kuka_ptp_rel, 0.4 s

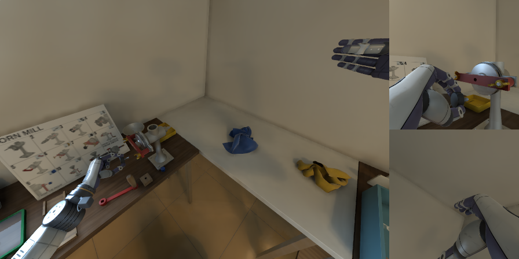R joints 33 59 27 123 -109 72 -76, 483 -368 572, 64 77 -2, 77 -64 -4, 96, tips 15 -12 123, 21 106 124, 4 106 125, -13 107 122, -28 104 102. L joints -29 40 10 123 152 2 -75, 485 307 157, 72 -52 -45, -66 -35 -67, 25, tips 16 -27 124, 24 -66 126, 6 -67 125, -11 -43 56, -22 -42 51. Torso joints 749. Head -2 40. Camera 135 -3 620, 76 -2 -64, -3 -100 0

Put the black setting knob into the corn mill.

R: PTP_REL {A1 0.23, A2 0.16, A3 -0.25, A4 -0.14, A5 0.02, A6 -0.06, A7 0.07}
L: PTP_REL {A1 3.54, A2 3.82, A3 -5.07, A4 7.45, A5 2.05, A6 20.80, A7 7.76}
L: GRIP(9.6)
SET_torso({t1 -0.9})
